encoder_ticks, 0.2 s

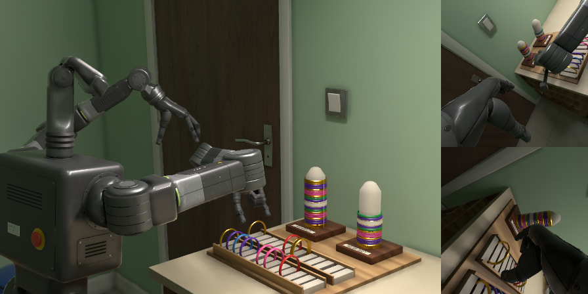R joints 100 11 -99 77 -129 102 -115, 597 -118 96, -12 -53 -84, 97 -22 0, 52, tips 15 1 125, 15 92 126, 6 43 74, -10 40 66, -21 39 60. L joints 105 39 -66 84 92 -83 4, 565 156 294, 0 -1 -100, -73 68 0, 96, tips 15 12 123, 21 -106 124, 4 -106 125, -13 -107 122, -28 -104 102. Torso joints 215. Base. Camera -743 -1186 691, 73 65 -22, 66 -75 -3
3187,2179,924,2925,580,3212,735,52,15,1,125,15,92,126,6,43,74,-10,40,66,-21,39,60,3248,2496,1300,3006,3090,1104,2096,96,15,12,123,21,-106,124,4,-106,125,-13,-107,122,-28,-104,102,215,0,0,2048

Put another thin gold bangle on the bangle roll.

3188,2184,923,2929,579,3211,734,52,15,1,125,15,92,126,6,43,74,-10,40,66,-21,39,60,3248,2496,1300,3006,3090,1104,2096,96,15,12,123,21,-106,124,4,-106,125,-13,-107,122,-28,-104,102,215,0,0,2048
